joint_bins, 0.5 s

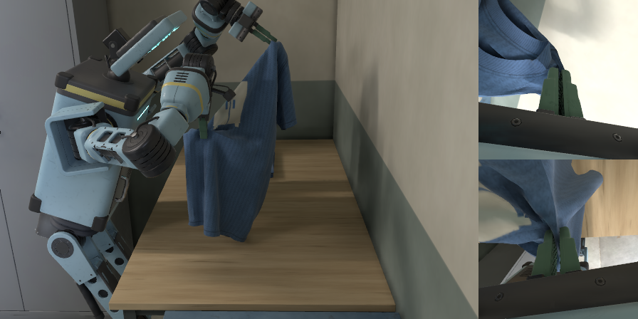R joints 118 52 -62 120 117 -102 77, 364 -190 388, -1 25 -97, 0 -97 -25, 6. L joints 143 2 -70 68 66 -93 -23, 567 -38 625, 80 -12 -58, 59 12 79, 3. Torso joints 458. Base. Camera 529 -1630 831, -4 94 -34, 100 3 -3

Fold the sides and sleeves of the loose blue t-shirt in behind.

131 128 130 125 131 125 128 8 133 122 129 118 126 129 125 5 128 128 128 128
